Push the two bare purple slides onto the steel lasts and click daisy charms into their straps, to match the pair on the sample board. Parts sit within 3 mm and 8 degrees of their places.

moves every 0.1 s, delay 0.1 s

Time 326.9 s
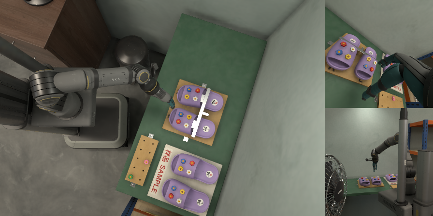C581 R501755303502600499579498439080t513493604i518586605m503586605e411675296

hold
hold
hold
hold
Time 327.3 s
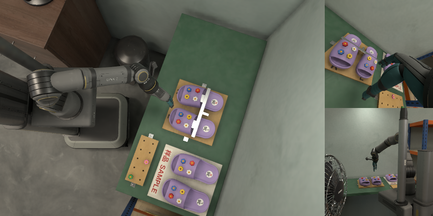C581 R500754303500600500579500439080t513493604i517586605m503586605e409675296

hold
R500500499
hold
hold
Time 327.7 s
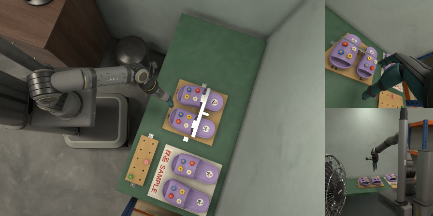C581 R500754303500600500579500439080t513493604i517586605m503586605e409675296

hold
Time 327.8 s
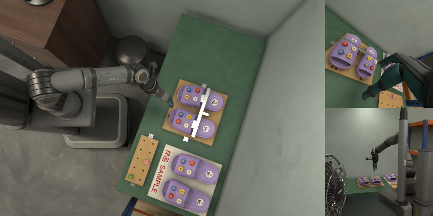C581 R500754303500600500579500439080t513493604i517586605m503586605e409675296

hold
R501500499
hold
hold
R500500499
done
